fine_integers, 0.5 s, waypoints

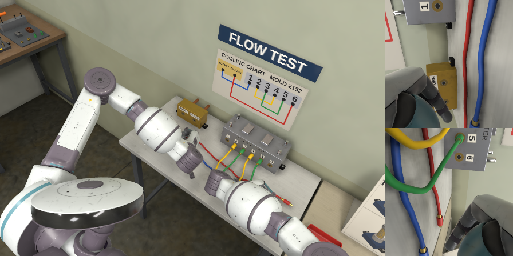R 667 -343 57, -5 -87 -49, 99 -9 7, 12, tips 21 35 153, 23 81 155, 9 54 93. L 721 162 57, 12 87 -49, -99 11 -6, 12, tips 21 -35 153, 23 -81 155, 8 -54 93. Base. Camera 25 -362 1080, 57 37 -74, 60 -80 7
66735,-34307,5678,16755,14713,-9066,1228,2093,3500,15289,2292,8115,15511,893,5422,9269,72097,16226,5730,-14898,15993,8087,1239,2142,-3478,15307,2320,-8123,15490,847,-5392,9317,0,0,0

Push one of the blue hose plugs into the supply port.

66615,-34545,4743,16793,14696,-9172,1227,2105,3491,15309,2262,8100,15507,890,5477,9210,72118,16368,4806,-14902,16026,8070,1207,2212,-3439,15298,2302,-8130,15483,841,-5379,9268,-10,0,0
